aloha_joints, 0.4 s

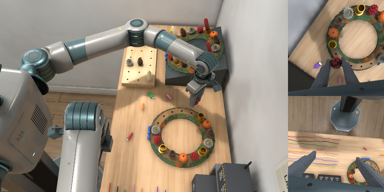R joints 114 30 -72 119 -56 104 -83, 412 -102 378, 0 0 -100, 0 100 0, 128. L joints 88 40 -83 75 -93 95 -4, 716 322 134, 0 0 -100, -63 -77 0, 35. Torso joints 737. Base. Camera 578 -341 1091, -9 57 -82, 99 14 -1
[1.544, 0.697, -1.451, 1.317, -1.616, 1.662, -0.070, 0.27, 1.996, 0.521, -1.262, 2.081, -0.980, 1.811, -1.451, 1.00, 0.737, 0.000, 0.000, 0.000]

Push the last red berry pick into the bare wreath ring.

[1.471, 0.696, -1.468, 1.315, -1.654, 1.588, -0.072, 0.22, 1.996, 0.521, -1.262, 2.081, -0.980, 1.811, -1.451, 1.00, 0.737, 0.000, 0.000, 0.000]
